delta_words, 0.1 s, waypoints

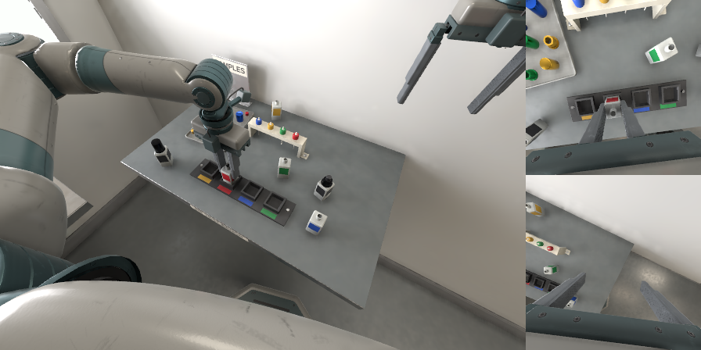R 364 267 380, 0 100 0, 97 0 -25, 128. L -95 477 356, 0 100 0, 86 0 -51, 33. Base. Camera 535, 0 81 58, 100 0 0

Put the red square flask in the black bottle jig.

R right 0 L up 1 ccw 1 open 16 B500500500
